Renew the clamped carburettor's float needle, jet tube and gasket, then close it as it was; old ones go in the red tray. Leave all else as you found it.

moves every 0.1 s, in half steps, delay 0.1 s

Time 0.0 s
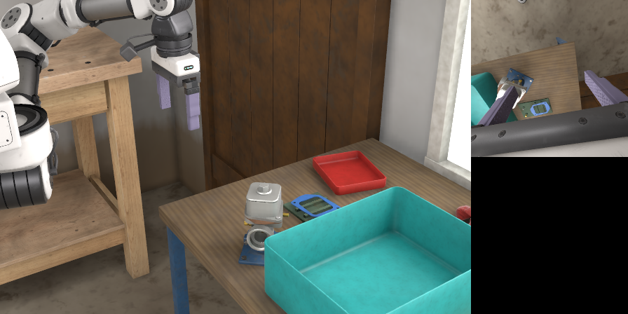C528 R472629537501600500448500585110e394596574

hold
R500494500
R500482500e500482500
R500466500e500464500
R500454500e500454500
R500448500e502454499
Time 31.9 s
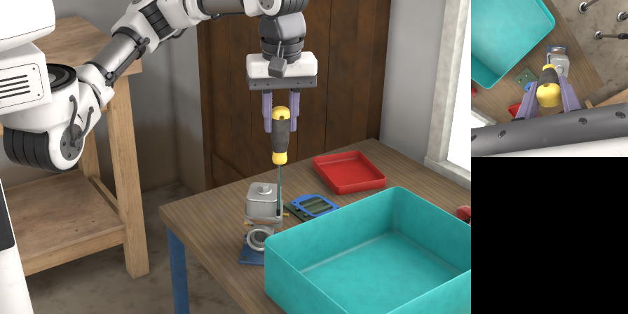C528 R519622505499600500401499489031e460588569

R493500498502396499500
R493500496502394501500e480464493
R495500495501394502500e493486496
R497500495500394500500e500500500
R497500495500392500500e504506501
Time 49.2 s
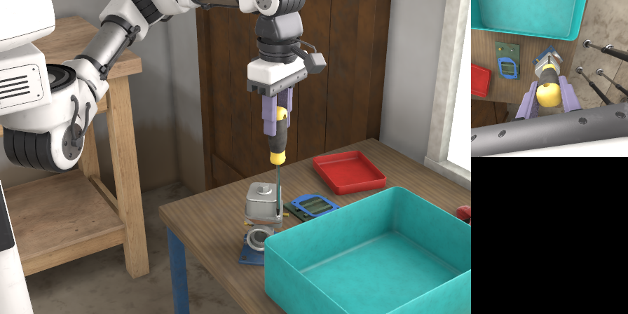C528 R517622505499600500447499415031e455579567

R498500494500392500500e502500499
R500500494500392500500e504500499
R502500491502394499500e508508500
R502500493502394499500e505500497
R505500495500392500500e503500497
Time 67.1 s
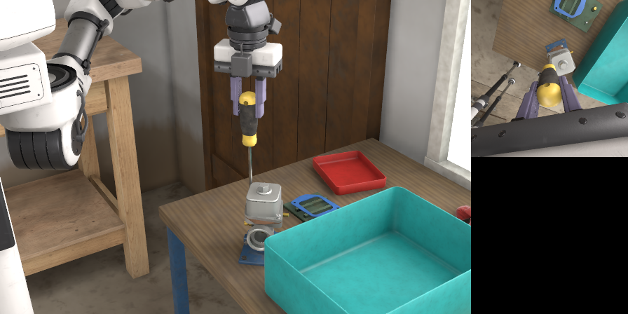C528 R505621522500600500595500468031e433578574

R497494503500594500500
R497502505498614501500e523550517
R496500507498618501500e516544514
R498498507499618498500e508528508
R500500506499618498500e499508502
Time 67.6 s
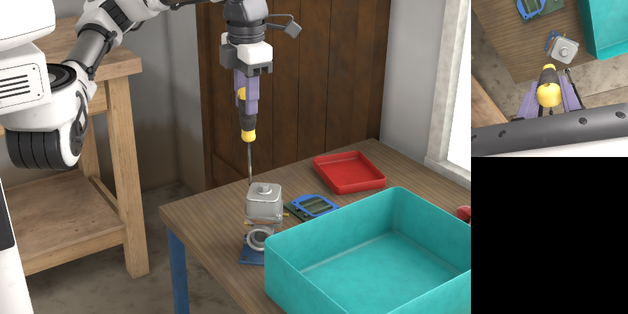C528 R504619523500600499533500406031e437587577

R502502508498618501500e492494500
R502500508498620501500e498496499
R503500505500620500500e502498499
R505500505500618500500e501494498
R507500502500618500500e499492498
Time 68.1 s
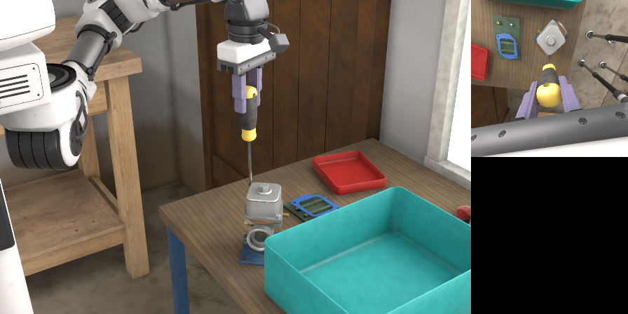C528 R505620525500600500430500429031e437588577

R507500502498618501500e504500499
R508500500498620501500e506498498
R508500500500614500500e501490496
R504498499499580498500e501496498
R501500498500544500500
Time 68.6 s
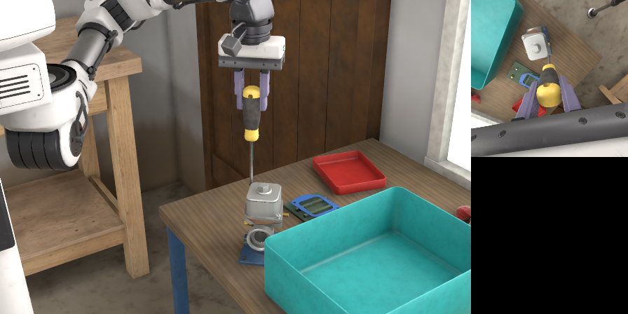C528 R507620525500600501404500527031e438587576

R500500500500520500500
hold
hold
hold
R500508500
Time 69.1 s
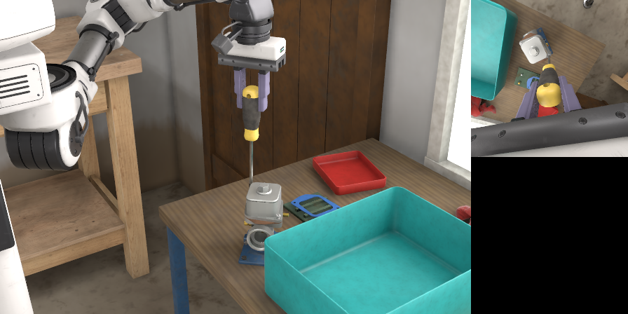C528 R507620525500600500408500540031e439588577

R500514500
R500512500
R500508500500492500500
R498504501500456500500
R494500502500416500500
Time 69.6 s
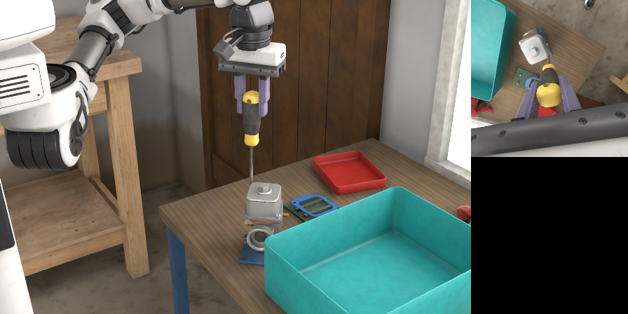C528 R507622525500600500406500533031e438589577

R492500502500396500500
R494500500501394502500e474462488
R493500498501394502500e485474489
R493500498501392502500e493492498
R495500495500392500500e501506504
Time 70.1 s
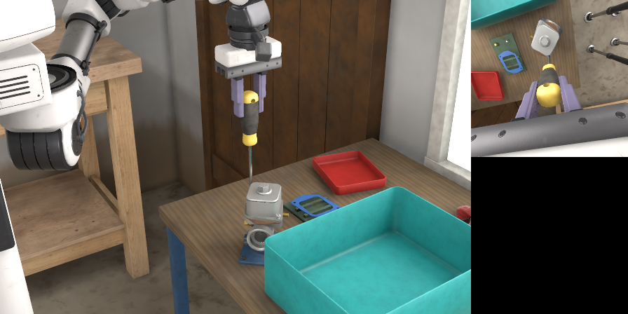C528 R505622525500600500419500442031e432579574

R495500495501394502500e501506504
R497500495501394502500e500500500
R498500492500392500500e500500500
R498500492500392500500e502498499
R500500494500392500500e504500499
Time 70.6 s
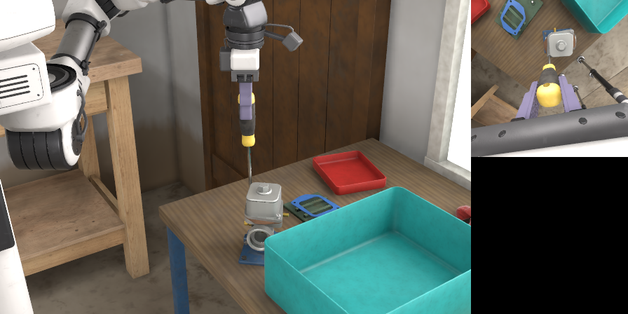C528 R504622524500600500507500400031e432579574

R502500493500392500500e509508502
R504500493500394500500e511508501
R505500495500394500500e503496497
R505498495500400500500e504498499
R503488497500436500500e506502500
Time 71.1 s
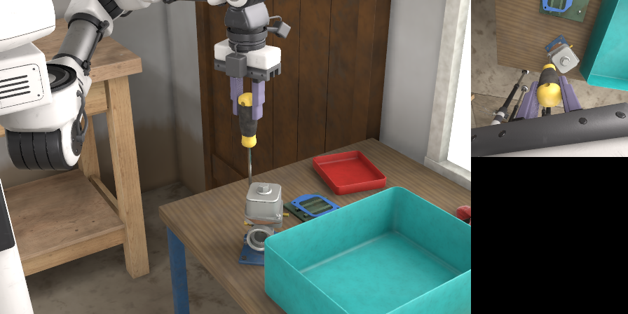C528 R505622522500600500587500452031e433579574

R502478499500486500500e506502500
R499484502498546501500e510520508
R495494503498594501500e514536513
R495500505499614498500
R497502505499618498500e511534512
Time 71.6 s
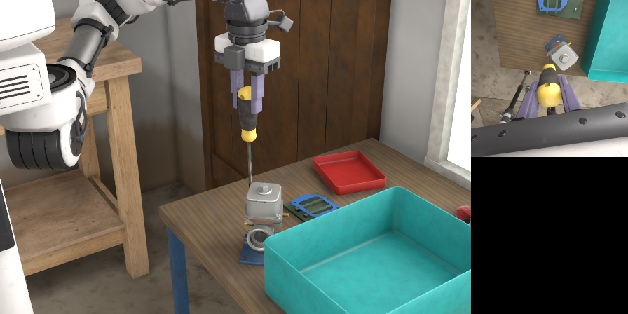C528 R505619522500600499570500429031e436583575

R500500506498620501500e503512505
R498500507500618500500e501510504
R500500506500618500500e499504502
R504500507500618500500e495490497
R506500507498618501500e498494499
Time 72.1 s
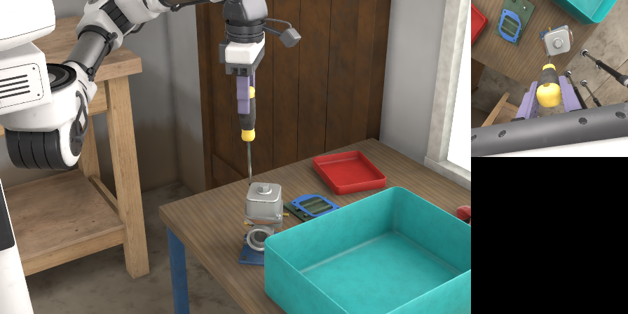C528 R504619524500600500467500406031e437589577

R505500505498618501500e501496498
R507500502500620500500e502498499
R507500502499620498500e501496498
R506500500498618501500e503496497
R506500500498612501500e508500498
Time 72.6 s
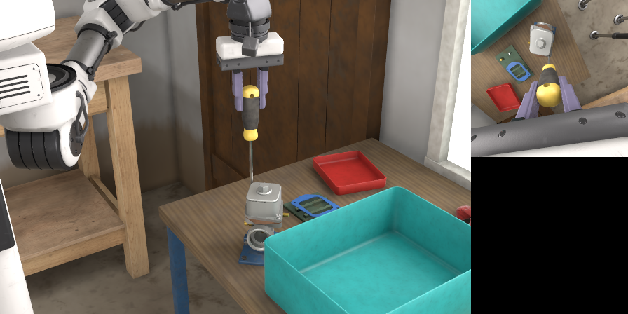C528 R506620525500600500401500488031e437587577

R506500498500582500500
R504500499500544500500e502498499
R500500500500518500500
R498498501500506500500
R500500500
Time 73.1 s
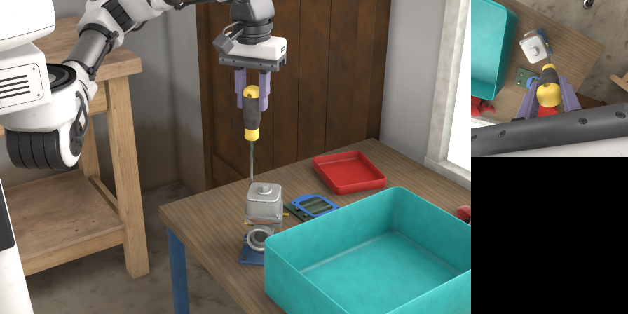C528 R507620525500600500408500539031e438587576

hold
hold
R500506500
R500512500
R500512500
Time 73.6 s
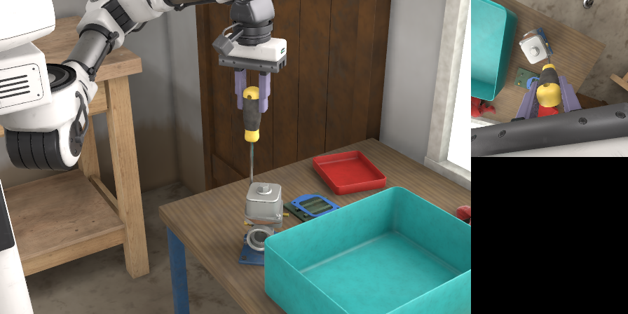C528 R507621525500600500408500540031e439588577

R500508500500492500500
R496504501500456500500
R494502502500416500500
R492500502502396499500
R494500500502392499500e477466490
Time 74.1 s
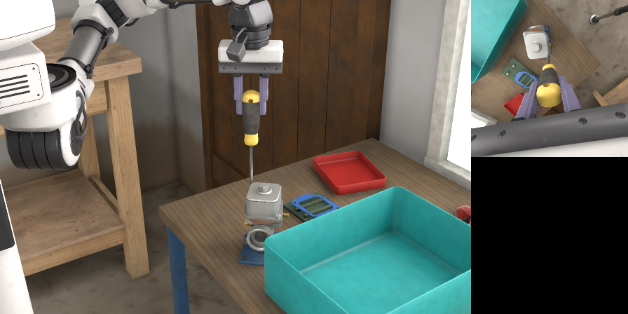C528 R506622525500600500400500498031e435585576

R493500498501394502500e486482493
R495500497501394502500e493492498
R495500495500392500500e499504502
R495500495500392500500e496500501
R497500495500392500500e498498499
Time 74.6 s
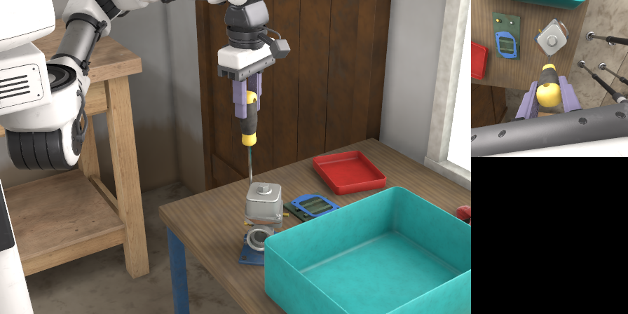C528 R505622525500600500449500414031e432579574

R498500492500392500500e502504501
R500500492500394500500e507508504
R500500492500394500500e505504503
R502500493500392500500e504502501
R502500493500392500500e504500499
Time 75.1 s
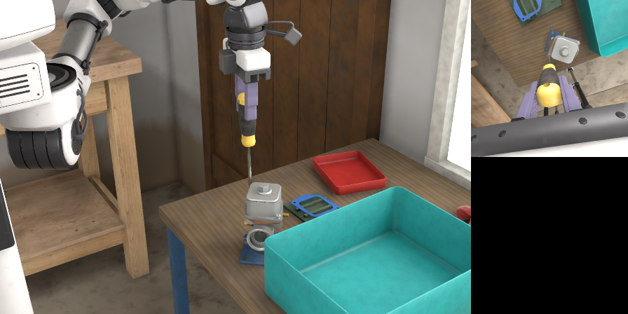C528 R504622523500600500545500411031e432579574

R505500495500392500500e501496498
R505498495500400500500e504502501
R503488497500438500500
R502480499500486500500
R496484501500546500500e511524510
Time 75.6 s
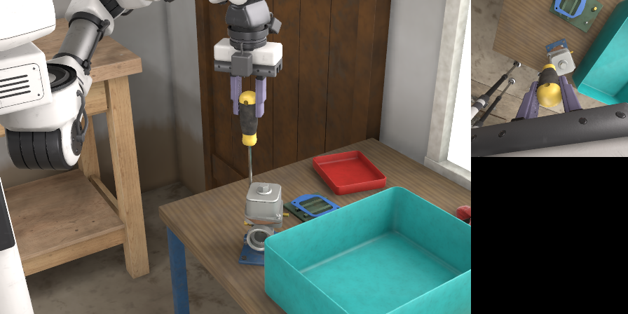C528 R505620522500600500595500468031e434578574

R495494503498594499500e515544517
R498500507498616501500
R498500507500618500500e515534511
R497500505500618500500e508522506
R498500507500618500500e499506502
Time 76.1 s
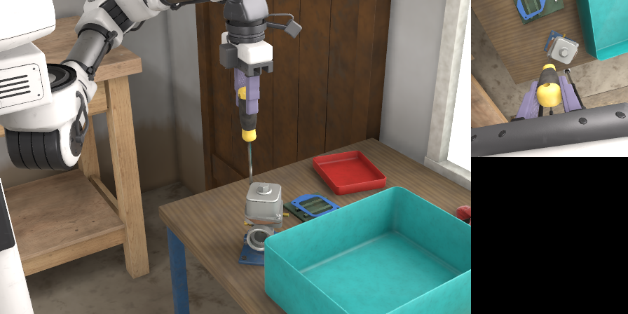C528 R504619523500600500533500406031e438587577

R502500508498618501500e494494500
R504500507498618501500e494494500
R503500505498618501500e502506501
R505500505500620500500e504504501
R507500502499620498500e499492498
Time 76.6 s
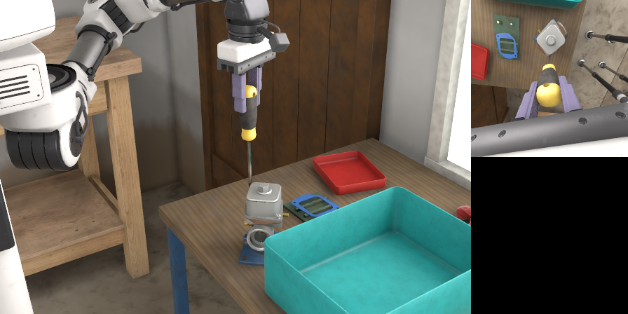C528 R505619525499600500430499429031e437588577

R507500502498618501500e499490496
R506500500498618501500e501490496
R508500500500612500500e505494497
R506500498500582500500e510504499
R502500499500546500500
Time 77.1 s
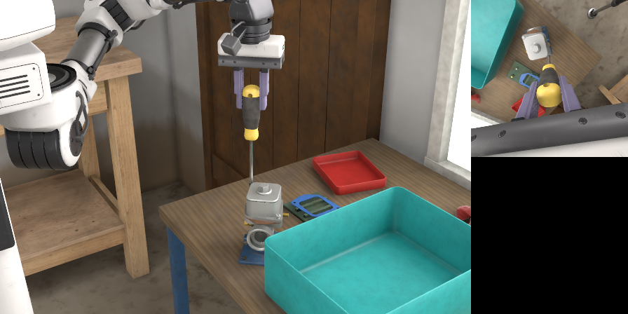C528 R507619525500600501404500527031e438587576

R500500500500518500500
R500500500500506500500
hold
hold
R499506498
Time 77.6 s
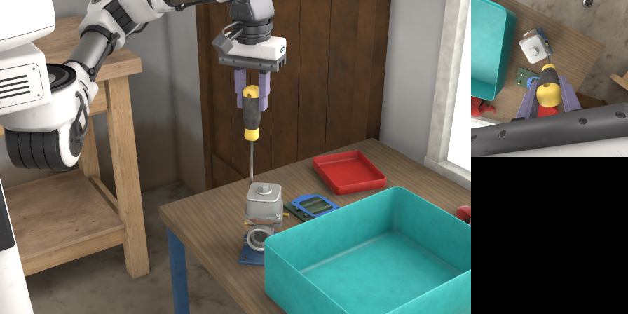C528 R507620525500600501408499540031e439588577

R499512498
R500512500e494498502
R500510500500492500500e489484497
R496504501500454500500e478470493
R494500502500414500500
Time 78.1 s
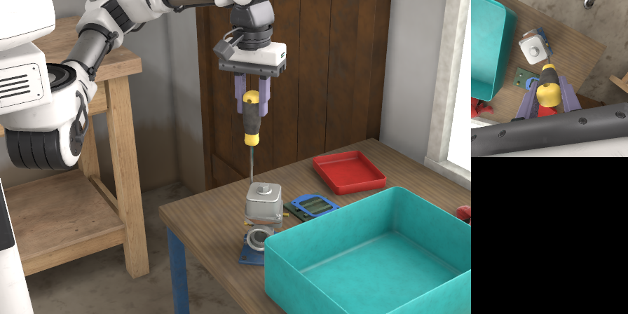C528 R507622525500600501406500534031e438588577

R494500502500396500500
R494500500500394500500e477468490
R493500498500394500500e489492499
R493500498500394500500e499510504
R495500497500392500500e496502501
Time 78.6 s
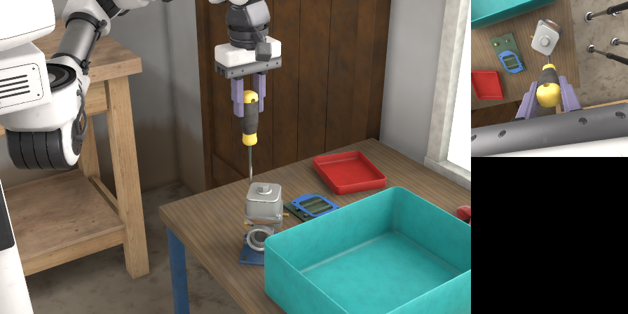C528 R505622525500600501419500442031e432579574

R497500495500392500500e496496499
R496500493500392500500e502504501
R498500492500394500500e505510505
R500500494500394500500e500498500
R500500494500392500500e501496498
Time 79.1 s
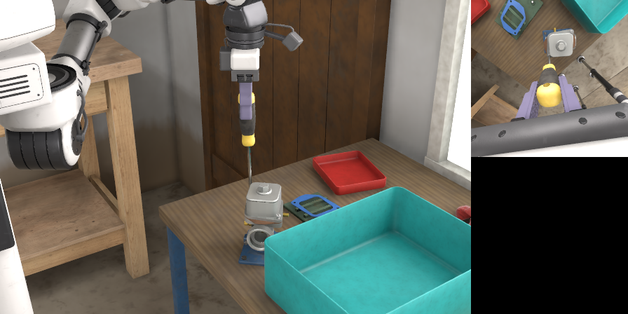C528 R504622523500600500506500400031e432580574

R502500493500392500500e504504501
R502500493500392500500e506502500
R505500495500392500500e504502501
R505498495500400500500e509510504
R503488497500438500500e509510504
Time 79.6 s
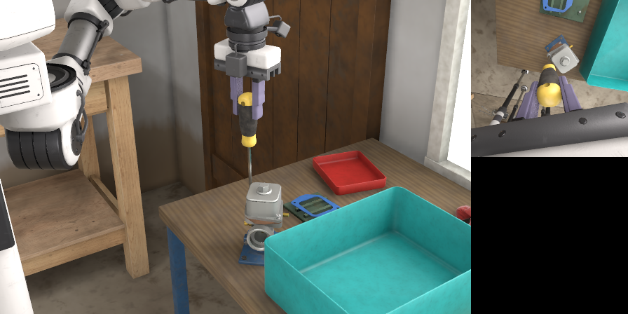C528 R505622522500600500588500452031e433579574

R502480499498486501500e505506503
R498484501498546501500e507514504
R495494503500594500500e512534513
R495500505499616498500
R498500507499618498500e513534511
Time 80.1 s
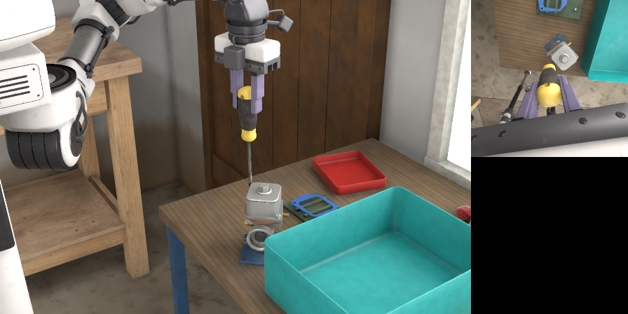C528 R505619522500600500570500429031e436584575

R498500507500618500500e499504502
R498500507500618500500e498498499
R502500506498618501500e501506502
R504500507498618501500e500502500
R504500507498618501500e495490497
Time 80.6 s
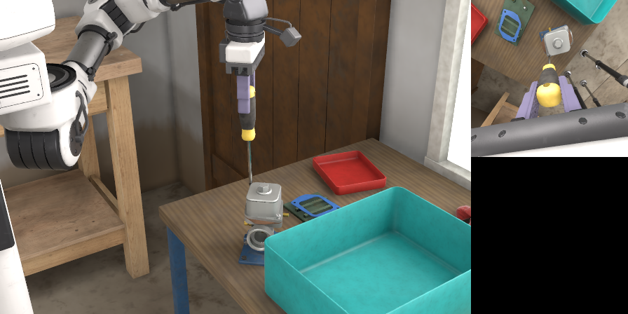C528 R505619524500600500468499405031e437589577

R505500505500620500500e499494498
R507500502499620498500e504500499
R509500502498618501500e503494497
R508500500498618501500e501490496
R506500498500612500500e508502500
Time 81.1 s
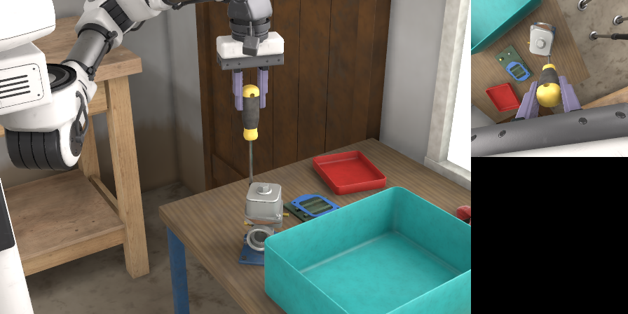C528 R506619525499600500401499488031e438587577

R504500499500582500500e506504500
R502500499500546500500
R500500500500518500500
hold
hold
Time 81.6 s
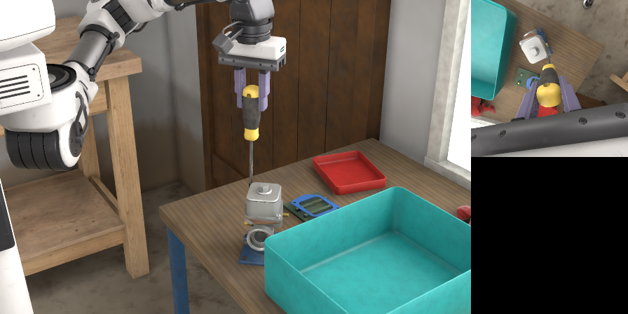C528 R507619525500600500408499539031e439588577

R502506499500500500500
R502512499
R500514500
R498510501500494500500
R497504503500456500500
R495500503500414500500e468454490
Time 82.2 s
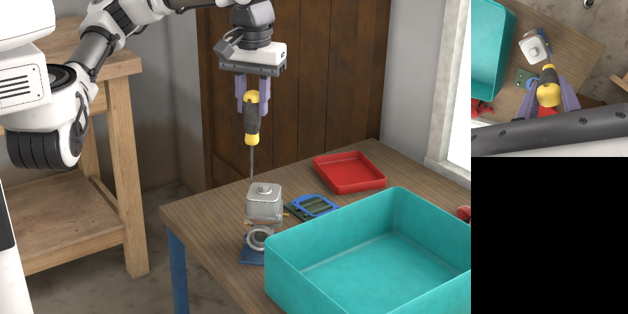C528 R507622525500600500407499538031e439589577

R492500502500396500500
R494500500502394499500e476464488
R493500498502394501500e485478491
R495500497501394502500e495492497
R495500495500392500500e499504502
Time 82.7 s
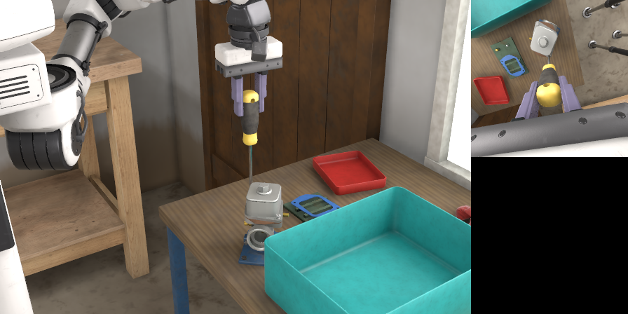C528 R506622525500600500413500450031e432579574

R495500495500392500500e499506502
R496500493500392500500e501504502
R498500492500394500500e502502501
R500500492500394500500e502498499
R500500494500392500500e502500499
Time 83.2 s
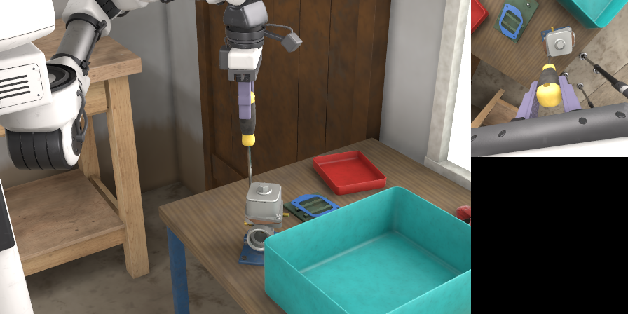C528 R504622524500600500496500400031e432579574

R502500493500392500500e507506502
R502500493500392500500e509510504
R505500495500392500500e501496498
R505498495500400500500e504500499
R503488497500438500500e506502500
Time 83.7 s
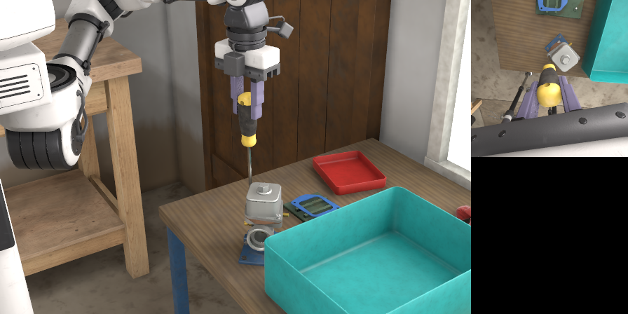C528 R505622522500600500583500444031e433579574

R501480498500486500500e505504503
R498484501498546501500e510520508
R495494503498594501500e514536513
R495500505499616498500
R496500507499618498500e511534512
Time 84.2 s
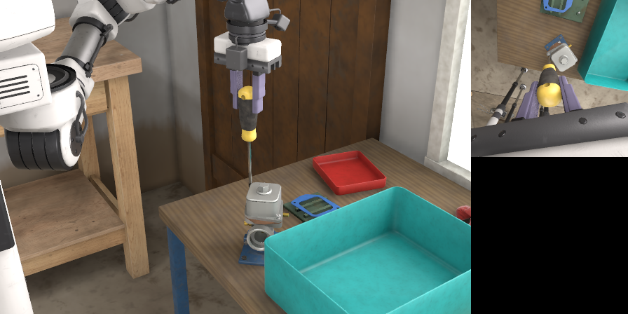C528 R505619522500600499578500437031e436583575

R498500507500618500500e503510503
R500500508500618500500e501506502
R502500508498618501500e501506502
R504500507498618501500e496494499
R503500505500618500500e498494499
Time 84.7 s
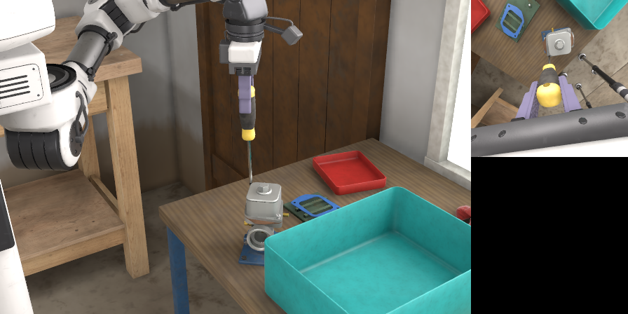C528 R504619524500600500478500402031e437589577

R505500503500620500500e499494498
R507500502498620501500e502498499
R507500502498618501500e501494498
R508500500498618499500e505496497
R508500500499612498500e510502497
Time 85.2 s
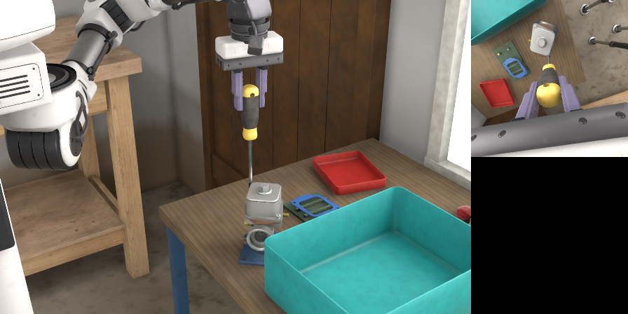C528 R506619525499600500403499477031e437587577

R504500499500582500500e510506499
R502500499500546500500e502498499
R502500499500520500500
R500500500
hold
